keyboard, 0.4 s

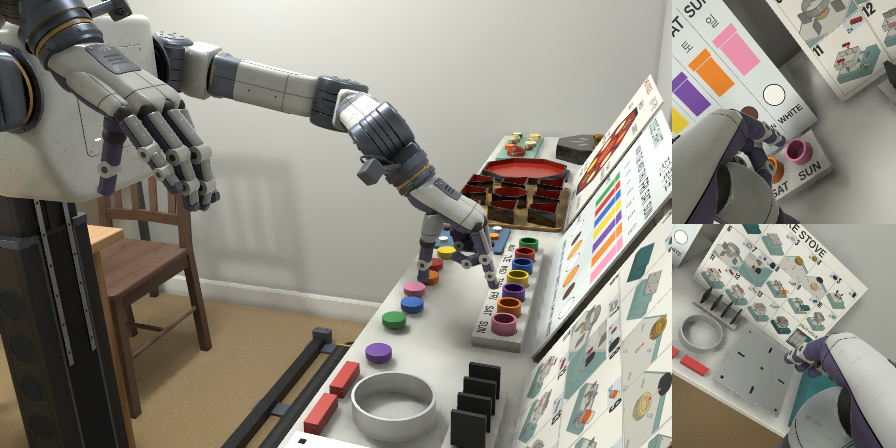R -180 157 576, 0 100 0, 92 0 -38, 96, tips 15 -12 123, 21 106 124, 4 106 125, -13 107 122, -28 104 102. L 151 365 804, 3 100 -1, -92 4 39, 58, tips 15 1 126, 19 -98 127, 5 -45 94, -10 -41 66, -22 -39 59. Base. Camera 459, -2 33 94, 100 5 0

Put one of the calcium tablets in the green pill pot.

L> z13 thumb 0 2 0 index -2 0 -1 middle 0 -1 -6
